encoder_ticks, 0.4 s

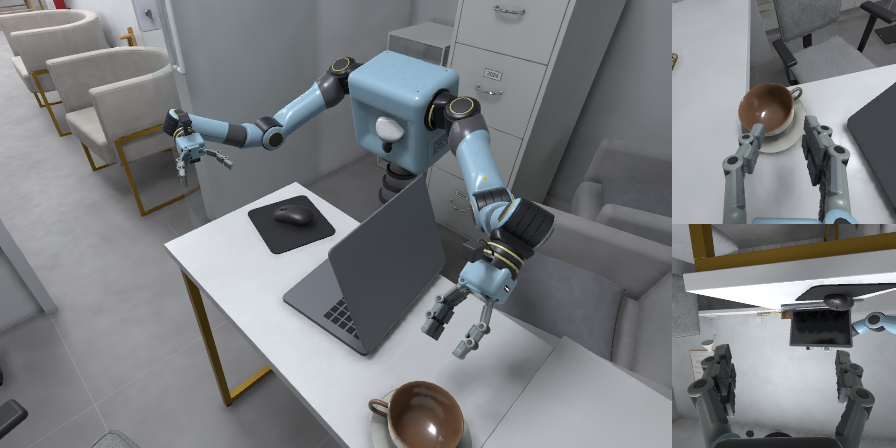R joints 73 9 56 81 -94 117, 715 -111 904, 14 96 -25, -99 15 1, 104. L joints 77 47 58 46 -79 143, 716 633 939, 79 1 -61, -15 -97 -21, 46. Torso joints 188. Camera 1110 785 1484, -54 -56 -63, -73 69 1
2883,2156,2690,2973,976,3379,104,2926,2578,2710,2568,1146,3670,46,188

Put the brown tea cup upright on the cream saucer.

2883,2156,2691,2973,976,3379,104,2927,2579,2708,2569,1146,3668,46,188
